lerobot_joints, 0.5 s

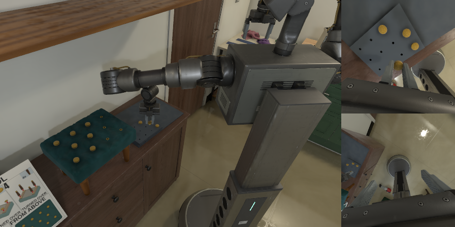R joints 159 8 -123 113 -40 55 -160, 381 -70 581, 0 0 -100, 0 -100 0, 110. L joints 38 75 -69 118 -69 -24 119, 313 461 102, 1 0 -100, -12 -99 0, 22. Torso joints 877. Base. Camera -652 525 970, 76 -14 -64, -14 -99 6
{"right_j1.pos": 159.2, "right_j2.pos": 8.3, "right_j3.pos": -122.6, "right_j4.pos": 113.2, "right_j5.pos": -40.5, "right_j6.pos": 55.1, "right_j7.pos": -159.9, "right_grip.pos": 100, "left_j1.pos": 38.3, "left_j2.pos": 74.9, "left_j3.pos": -68.6, "left_j4.pos": 117.9, "left_j5.pos": -68.7, "left_j6.pos": -24.1, "left_j7.pos": 119.2, "left_grip.pos": 20, "t1.pos": 876.5, "forward.pos": 0.0, "left.pos": 0.0, "turn_left.pos": 0.0}

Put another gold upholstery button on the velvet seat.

{"right_j1.pos": 159.2, "right_j2.pos": 8.4, "right_j3.pos": -122.6, "right_j4.pos": 113.3, "right_j5.pos": -40.5, "right_j6.pos": 55.1, "right_j7.pos": -160.0, "right_grip.pos": 100, "left_j1.pos": 40.8, "left_j2.pos": 95.0, "left_j3.pos": -63.9, "left_j4.pos": 126.1, "left_j5.pos": -68.8, "left_j6.pos": -10.2, "left_j7.pos": 113.5, "left_grip.pos": 0, "t1.pos": 876.5, "forward.pos": 0.0, "left.pos": 0.0, "turn_left.pos": 0.0}
